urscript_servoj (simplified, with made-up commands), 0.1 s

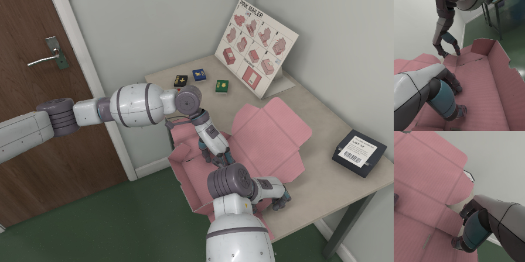R joints 78 36 -54 106 22 -94 70, 785 -159 41, 3 -1 -100, 93 -36 3, 45, tips 21 26 153, 30 91 154, 6 90 154. L joints 88 35 -60 84 87 -68 -43, 789 73 23, 1 0 -100, -16 99 0, 39, tips 21 -28 153, 30 -88 155, 6 -88 155. Torso joints 392. Base. Camera 390 -424 864, 39 57 -72, 78 -62 -7
right: servoj([1.3676, 0.6275, -0.9359, 1.8521, 0.3892, -1.6376, 1.2182])
right: rq_move(159)
right: set_thumb([0.021, 0.026, 0.153])
right: set_index([0.030, 0.091, 0.154])
right: set_middle([0.006, 0.090, 0.154])
left: servoj([1.5433, 0.6026, -1.0514, 1.4693, 1.5217, -1.1847, -0.7517])
left: rq_move(171)
left: set_thumb([0.021, -0.028, 0.153])
left: set_index([0.030, -0.088, 0.155])
left: set_middle([0.006, -0.088, 0.155])
set_torso([0.392])
set_base([0.000, 0.000, 0.0000])

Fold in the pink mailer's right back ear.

right: servoj([1.3555, 0.6316, -0.9523, 1.9402, 0.3200, -1.6795, 1.2583])
right: rq_move(162)
right: set_thumb([0.022, 0.026, 0.153])
right: set_index([0.030, 0.090, 0.154])
left: servoj([1.5181, 0.6014, -1.0487, 1.4552, 1.5270, -1.1580, -0.7773])
left: rq_move(178)
left: set_thumb([0.024, -0.031, 0.153])
left: set_index([0.030, -0.087, 0.155])
left: set_middle([0.006, -0.087, 0.155])
set_base([0.000, 0.000, -0.0002])
